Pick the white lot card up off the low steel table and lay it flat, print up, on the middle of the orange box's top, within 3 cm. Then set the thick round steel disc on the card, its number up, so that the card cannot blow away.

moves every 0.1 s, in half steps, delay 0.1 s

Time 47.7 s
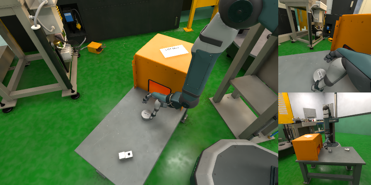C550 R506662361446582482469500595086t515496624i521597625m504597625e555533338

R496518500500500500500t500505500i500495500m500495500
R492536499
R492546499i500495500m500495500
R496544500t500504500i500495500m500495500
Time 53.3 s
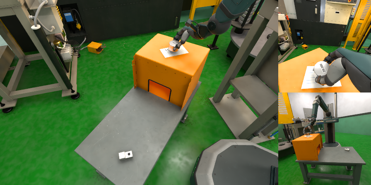C550 R541608419444582507513500599048t515515624i521578625m504578625e590488350

R502516500500500500500
R502508500
hold
hold
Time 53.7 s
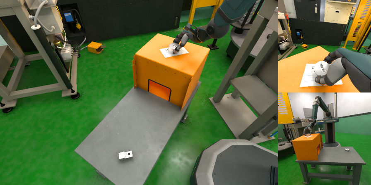C550 R542611419444582507514500599048t515515624i521578625m504578625e590491351

R500502498t502519497i500487498m500493499
Rt499500500i500499500m500499500
Rt500498500i500502500m500502500
Rt500497500i500504500m500504500
Rt500490499i500510500m500511500
Rt500479499i500521500m500520500
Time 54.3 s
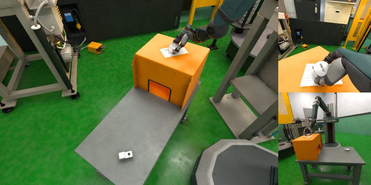C550 R542612419444582507513500599054t516512625i521581625m504580625e589492352

Rt500485500i500514500m501514500
Rt500493500m501508500
hold
Ri500499500m500499500
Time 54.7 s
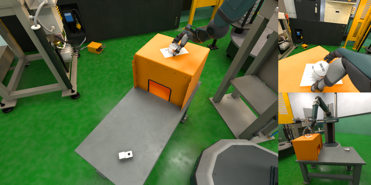C550 R542612419444582507513500599087t515496624i521597625m504598626e589492352

Rt500501500m500499500
hold
R502488500
R506466501
R512444499500502500500
R518428498500504500500
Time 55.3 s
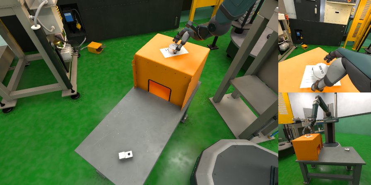C550 R542607419444583508514500599085t516497624i521597626m504597625e590489350

R529418495500504500500
R537414494500506500500
R537424494500506500500
R528442497
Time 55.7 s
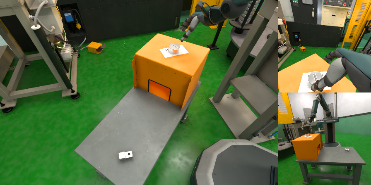C550 R549590418444582510518500598085t516497624i521597626m504597625e597477342

R518466498498502500500
R508486499498502500500
hold
hold
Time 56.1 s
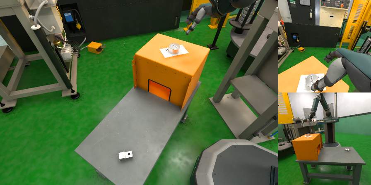C550 R552584418444582511520501598085t515497624i521597626m504597625e601471337

hold
hold
hold
hold
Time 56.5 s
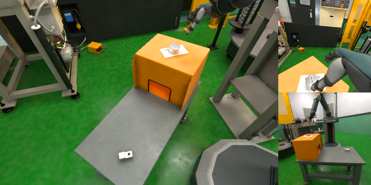C550 R552584418444582511520501598085t516497624i521597626m504597625e601471337

hold
hold
hold
hold
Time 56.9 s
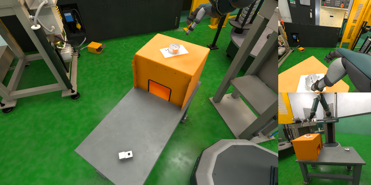C550 R552584418444582511519501598085t515497624i521597626m504597625e601471337

done
